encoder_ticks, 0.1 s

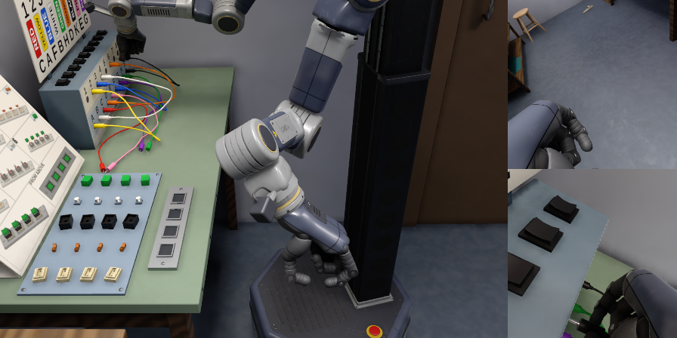R joints 47 44 -37 58 -5 -86 98, 524 -532 911, 24 6 -97, -32 -94 -14, 1, tips 17 35 106, 18 57 108, 7 45 63, -10 43 55, -22 42 50. L joints 10 25 43 94 -55 -106 98, 260 537 956, 13 20 -97, 95 -29 7, 10, tips 18 -29 106, 18 -65 107, 6 -43 74, -10 -40 66, -22 -39 59. Torso joints 692. Base. Camera 445 1000 1531, -17 -79 -58, -97 23 -4
2578,2546,1626,2703,1992,1071,3158,1,17,35,106,18,57,108,7,45,63,-10,43,55,-22,42,50,2164,2333,2542,3116,1426,845,3163,10,18,-29,106,18,-65,107,6,-43,74,-10,-40,66,-22,-39,59,692,0,0,2048

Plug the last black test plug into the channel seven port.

2557,2566,1634,2667,1994,1073,3178,1,18,41,103,20,49,104,7,45,63,-10,44,55,-22,42,50,2164,2333,2542,3115,1426,845,3163,10,18,-29,106,17,-64,107,6,-43,74,-10,-40,66,-21,-39,58,692,0,0,2048
